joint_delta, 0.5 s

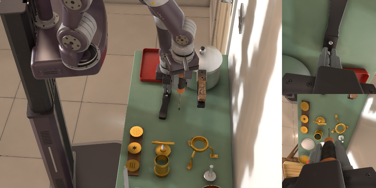R joints 18 9 31 105 0 36 -120, 383 -297 378, 0 0 -100, 98 20 0, 30. L joints -34 75 24 71 1 10 -74, 380 -25 39, 0 0 -100, -96 29 0, 8. Torso joints 970. Base. Camera 185 -1315 1534, 4 65 -76, 100 -9 -2

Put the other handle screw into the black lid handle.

R500500500500500500500491 L500519496483499503501514 B500500500
